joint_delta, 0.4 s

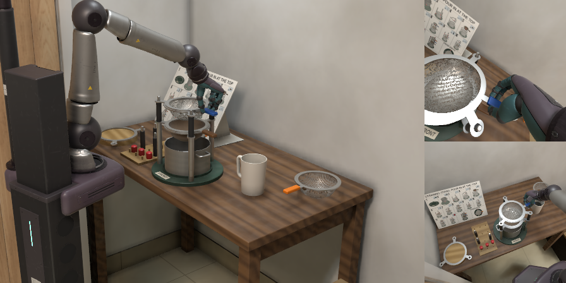R joints 25 7 1 108 18 32 -20, 502 -143 275, -1 10 -99, 97 -26 -4, 17, tips 15 31 124, 24 63 125, 6 64 125, -10 43 56, -22 42 51. Torso joints 609. Base. Camera -1103 -1334 937, 75 55 -36, 59 -81 1

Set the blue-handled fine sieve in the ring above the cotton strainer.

R500500500500500501500516t500491500i500508500m500508500r500497503l501498502 B500500500
